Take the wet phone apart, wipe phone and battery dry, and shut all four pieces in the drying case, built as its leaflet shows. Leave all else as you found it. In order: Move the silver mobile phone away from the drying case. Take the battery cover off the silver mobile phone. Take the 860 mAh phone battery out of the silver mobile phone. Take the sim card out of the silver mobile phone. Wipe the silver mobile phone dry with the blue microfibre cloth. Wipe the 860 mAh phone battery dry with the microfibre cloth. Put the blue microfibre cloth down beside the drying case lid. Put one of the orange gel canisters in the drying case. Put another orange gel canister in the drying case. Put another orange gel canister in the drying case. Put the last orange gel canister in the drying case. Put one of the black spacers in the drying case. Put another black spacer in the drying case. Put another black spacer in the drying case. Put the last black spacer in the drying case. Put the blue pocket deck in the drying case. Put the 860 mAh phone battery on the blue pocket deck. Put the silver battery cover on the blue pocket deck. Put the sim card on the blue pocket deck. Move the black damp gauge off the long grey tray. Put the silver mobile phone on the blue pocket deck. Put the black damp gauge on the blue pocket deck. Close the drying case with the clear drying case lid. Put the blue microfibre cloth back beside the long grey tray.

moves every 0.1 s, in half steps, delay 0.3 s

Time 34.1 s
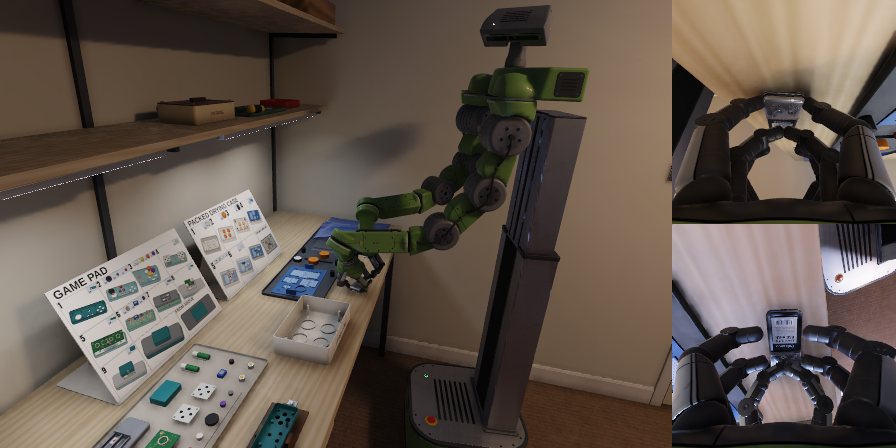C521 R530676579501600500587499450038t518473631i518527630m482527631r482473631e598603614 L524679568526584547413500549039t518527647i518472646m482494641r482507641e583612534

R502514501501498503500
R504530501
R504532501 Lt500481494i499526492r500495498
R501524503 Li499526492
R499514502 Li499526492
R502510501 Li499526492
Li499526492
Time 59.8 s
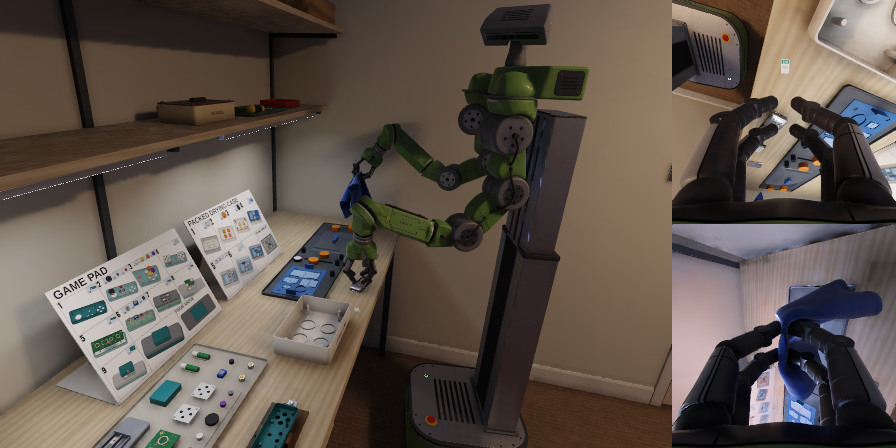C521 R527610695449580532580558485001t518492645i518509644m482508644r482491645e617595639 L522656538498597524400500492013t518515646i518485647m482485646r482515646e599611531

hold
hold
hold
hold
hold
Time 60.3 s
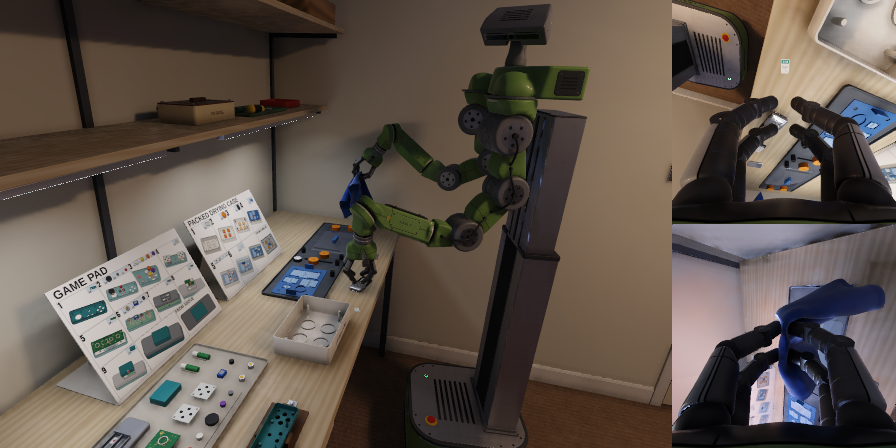C521 R527610695449580532580558485001t518492645i518509644m482508644r482491645e617595639 L522656538498597524400500492013t518515646i518485647m482485646r482515646e599611531

hold
hold
hold
hold
hold
hold
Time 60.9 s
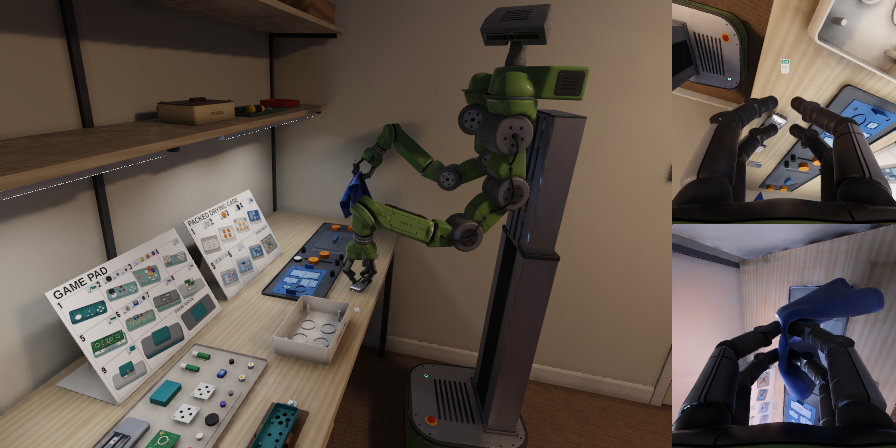C521 R527610695449580532580558485001t518492645i518509644m482508644r482491645e617595639 L522656538498597524400500492013t518515646i518485647m482485646r482515646e599611531

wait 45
R501498496 L500500500500498500500t500501500i500499500m500499500r500501500
R501498479500494500500 L495510507496482501500t500507500i500493500m500493500r500507500
R503498456500490500500 L493522514492466499500t500512500i500488500m500488500r500512500
R503498422493492502500e525496477 L489530519488452498500t500516500i500484500m500484500r500516500e503516510
R502498394483498505500 L486536522487442495500t500517500i500482500m500482500r500518500
R502498382478502507500 L483538524487440495500t500518500i500481500m500481500r500519500
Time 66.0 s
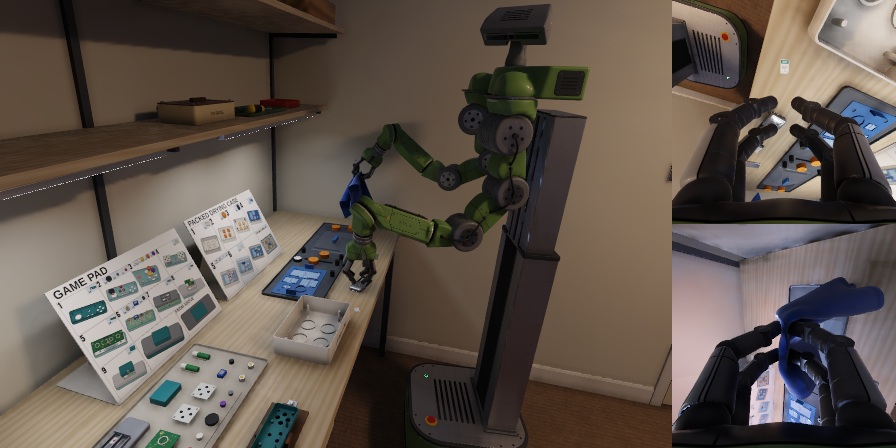C521 R527610692448580530581557487001t518492645i518509644m482508644r482491645e619596638 L521658539496598522401500484020t518518646i518482647m482482646r482518646e599612531

R501498379476502508500e519528483 L481538523488440493500t500518500i500481500m500481500r500519500e494498506
R500500381476502508500e515532488 L481538523488440491500t500518500i500481500m500481500r500519500e472494513
R500500381476502508500 L482538526489440490500t500518500i500481500m500481500r500519500
R503500380476502506500 L484532522491448490500t500517500i500481500m500481500r500519500
R505500381476502506500 L491528514494460494500t500516500i500482500m500482500r500517500
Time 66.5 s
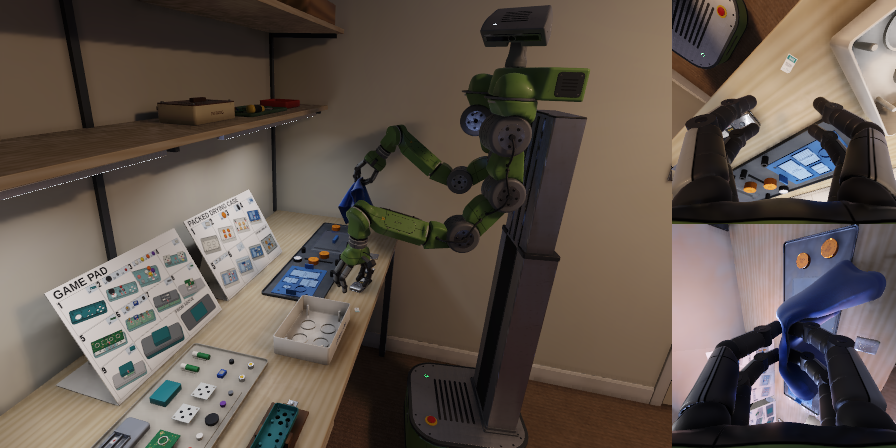C521 R527610664444581518578559478001t518492645i518509644m482508644r482491645e626599632 L517668545494600507423500437074t518546647i518456647m482456647r482544647e596613535

R507500379475502504500 L495522507497476497500
R509498380473500499500t500527482 L501520503t500506500
R509498380474500497500 L499516502m500499500r500502500
R509498380472500496500 L502514501
R510500383472502494500 L502512501
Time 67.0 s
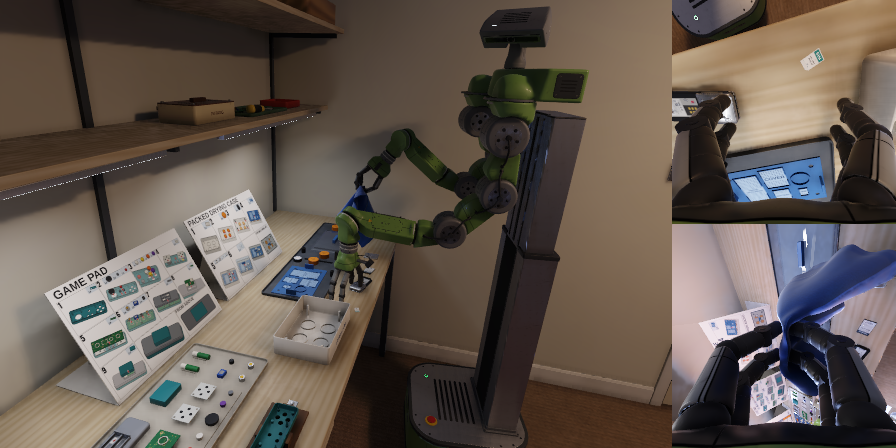C521 R528610633440580503574557464001t518492645i518509644m482508644r482491645e630602630 L513676549500600500450500413124t518570647i518430647m482430647r482570647e589612537

R511500381472502494500 L502510501
R511500381474500495500 L503512499i500501500
R510502384474500495500 L503512499i500502500
R506524400478500490500 Li500503500
R505552421482500485500 L504510501m500503501
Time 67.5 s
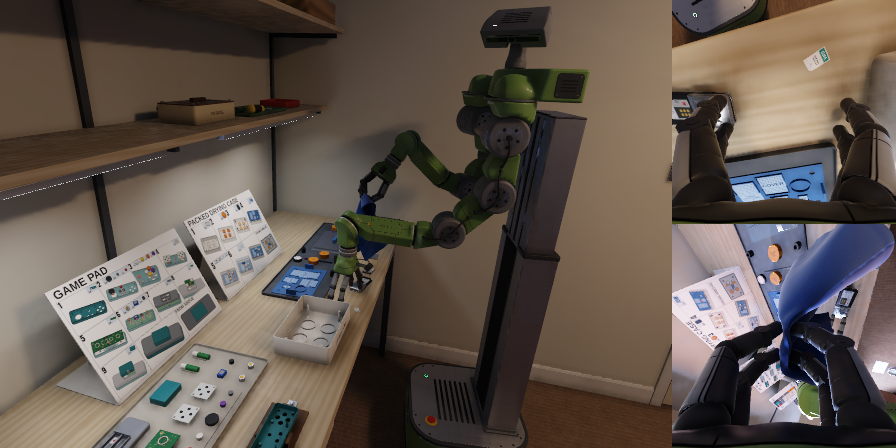C521 R530610601443581485576544452001t518493645i518509644m482507644r482491645e625603629 L513679549500600501450501414126t518571647i518428647m482428646r482571647e589612537

R503574456492500482500 Li500504501
R501588485499498480500 Li500505502
R498596499502498477500 Lm500505502
R499598502502498477500 Li500506502
R500594500502498477500 Lm500505502
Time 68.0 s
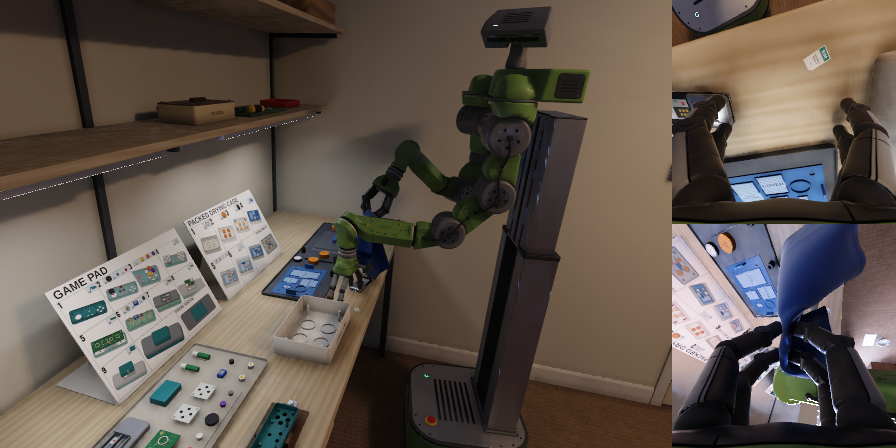C521 R532622581453585475579528446001t518493645i518509644m482507644r482491645e622607626 L513679549501600502450502414126t518571647i518427645m482427646r482571647e589612537

R500594500504498478500 Li500506502m500505502
R498594499504498478500e479502493 Lm500505502
R497596501503498480500 Li500506503m500506502
R499594502503498480500 Li500507503
R502592501503498480500t501527483
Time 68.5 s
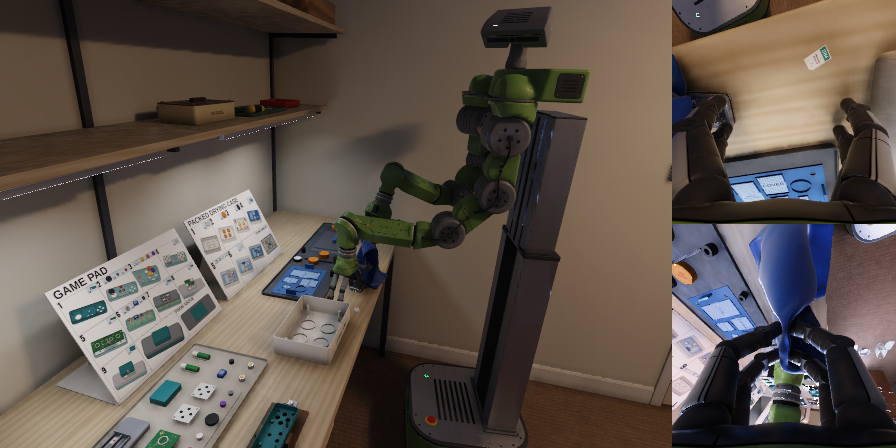C521 R532648581472593477585513449001t518493645i518509644m482508644r482492645e617609624 L513679549501600502450502414126t518571647i518428646m482428646r482571647e588612537

R500570500500498487500 Lm500506502
R500546500499500496500
R502526501 Li500508503
R504516501 Lm500507502
R501510503
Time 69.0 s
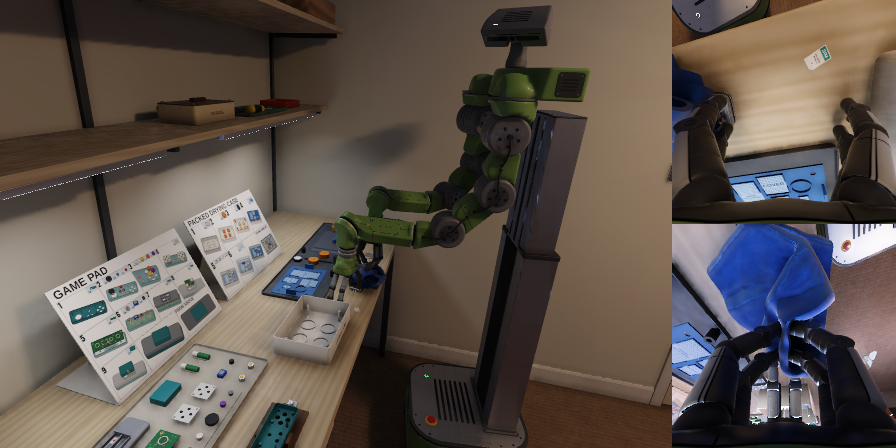C521 R532670581488597479587500450001t518493645i518510645m482508645r482492645e611611623 L513679549501600502449502414126t518571647i518428646m482428646r482571647e588612537

Li500508502
Li500508502
hold
hold
hold
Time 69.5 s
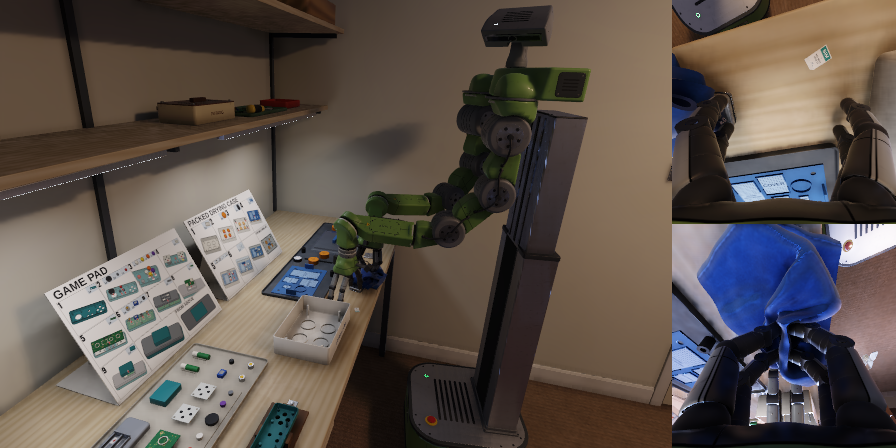C521 R532673581487597479587501450001t518493645i518510644m482508645r482492645e611611623 L513679549501600502450503414126t518571647i518429646m482430646r482571647e588612537

hold
R497504490 Li500508503
R486504474 Li500509503
R478504462
R476504460
R489504477 Lm500505502
R509502510
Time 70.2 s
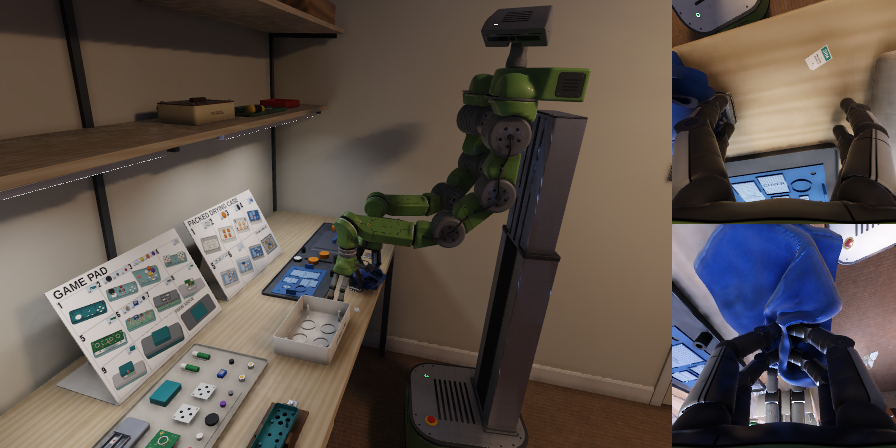C521 R529673577487597479587500450001t518493645i518510645m482508645r482492645e608610620 L513679549501600502449502414126t518571647i518429647m482430647r482571647e588612537

R521502531
R526504539
R513506522
R495506490
R480504467
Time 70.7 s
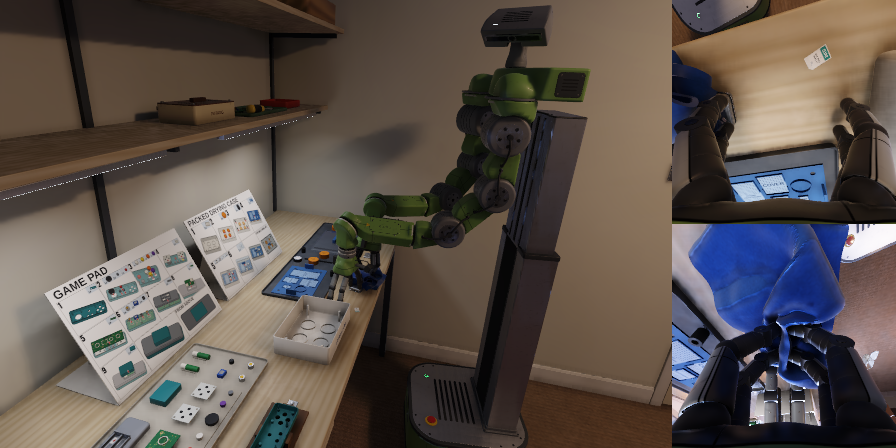C521 R531673579487597479587501450001t518493645i518510645m482508645r482492645e610611622 L513679549501600503450503414126t518571647i518429647m482430647r482571647e588612537

R478504460 Li500508502
R488504479
R507504511
R520504533 Lm500503502
R526506541 Li500507502m500503501
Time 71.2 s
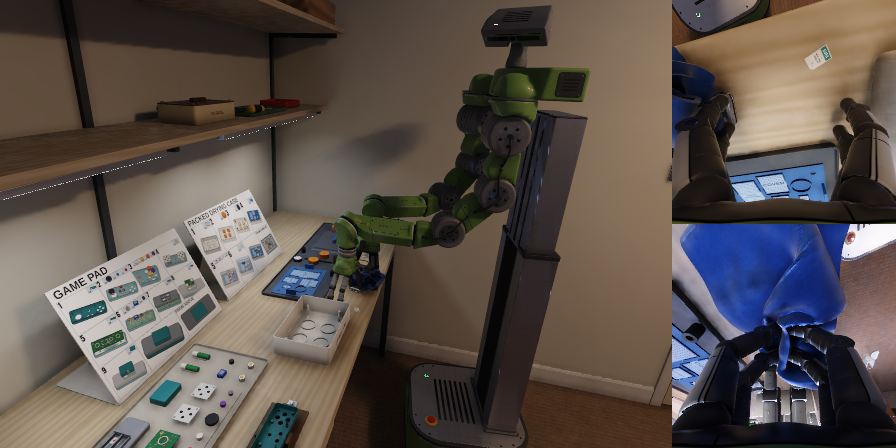C521 R528674574488597479587500450001t518493645i518510645m482508645r482492645e605610619 L513679549501600502450503414124t518571647i518431647m482431647r482571647e588612537

R515506523
R497506490
R484508469 Li500506502
R480506461
R484504473 Li500505502
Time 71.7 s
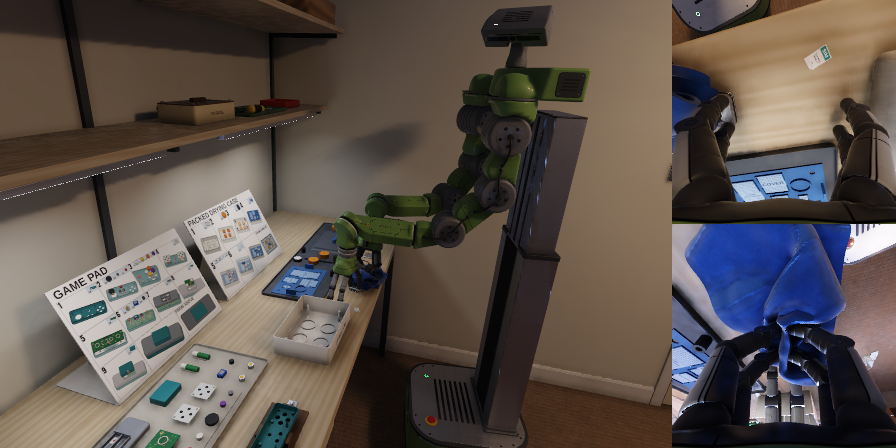C521 R530674578487597479587501450001t518493645i518510644m482508645r482492645e609611621 L513679549500600502450502413124t518571647i518431647m482431647r482571647e588612537

R496504492 Lm500502501
R504504506 Li500505502
R507506509
R507506509 Li500505502
Lm500502500
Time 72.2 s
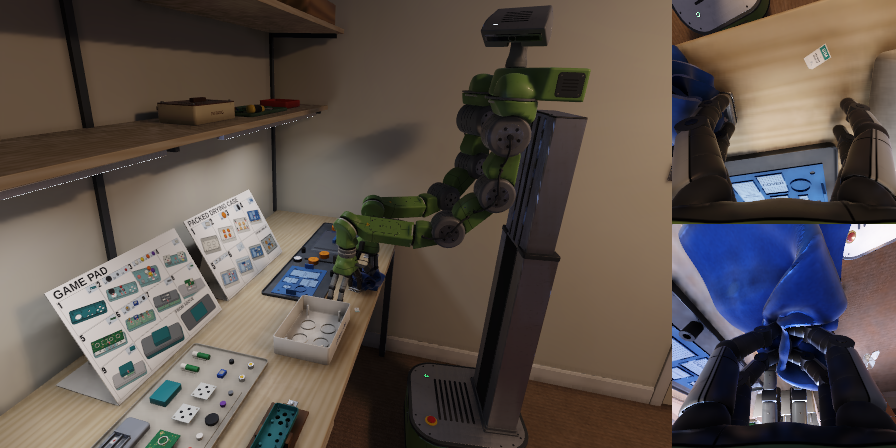C521 R528674574487597479587500450001t518493645i518510645m482508645r482492645e606610619 L513679549501600502450502414125t518571647i518430647m482430647r482571647e588612537

hold
Li500505502
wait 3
Lm500501501
hold
L507506498i500505501
L504482495
R503502503 L500458489495504502500m500501500
R503480503 L494452487497526503500i500501500
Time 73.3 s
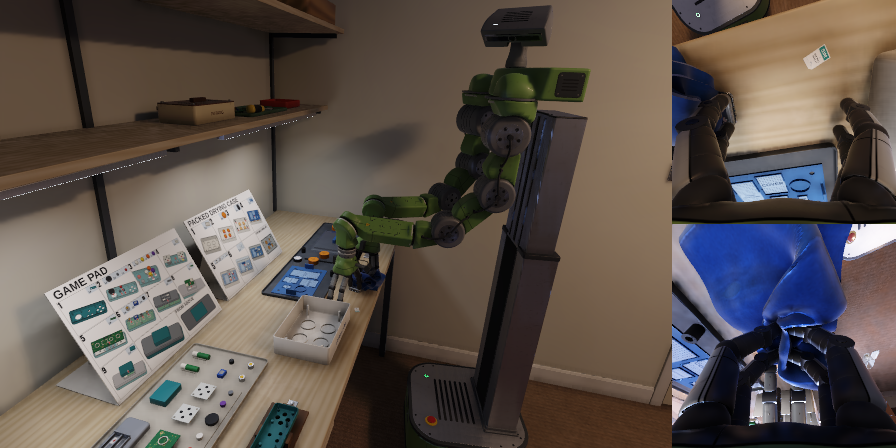C521 R528674575487597479587501450001t518493645i518510645m482508645r482492645e607610620 L513679549501600502450502414125t518571647i518430647m482430647r482571647e588612537

R501458498505500498500 L493464485497548501500i500496499m500499499e492500497
R484460473519500488500 L493476483497562501500i500495499e491502497
R471476449535500479500 L490478481500566500500
R474498454533500480500 L487478476500568500500m500499500
R488518474519500488500 L484480473500568500500
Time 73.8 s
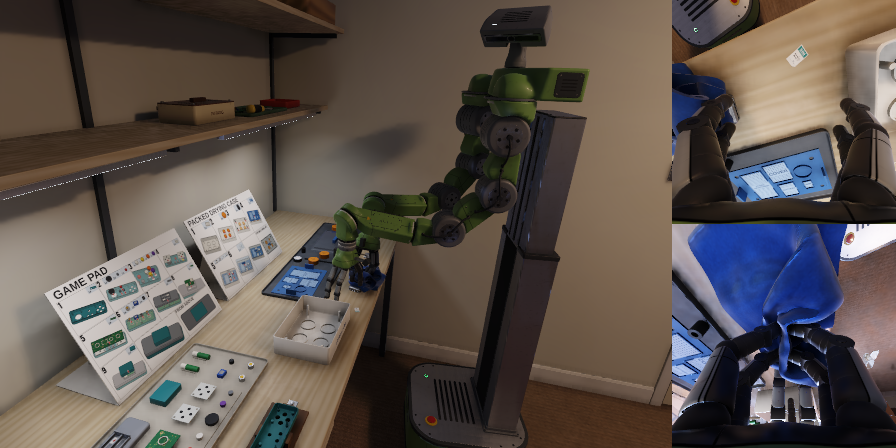C521 R528669574489598481587500450001t518493645i518510645m482508645r482492645e602608617 L511670546500600500431500427122t518571647i518433647m482431647r482571647e588611536

R499524496 L488478474500568500500
R505516504 L489474477500568500500
R506508506 L490474480499568502500
L488476479499566502500
L489480477498560499500
